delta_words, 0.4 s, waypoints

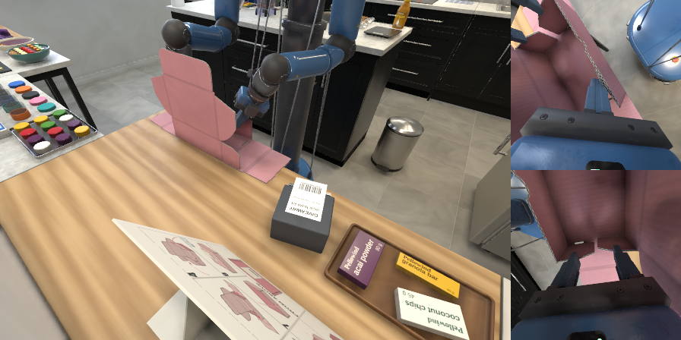R -222 407 762, 0 100 -1, -58 -1 -81, 62. L -50 426 693, -47 86 19, 88 46 12, 0. Base. Camera 1293, 1 68 74, 100 -2 0

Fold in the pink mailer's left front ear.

R left 1 down 9 away 1 tipaway 0 open 1 L right 1 up 10 near 2 tipaway 0 open 1 B500500500
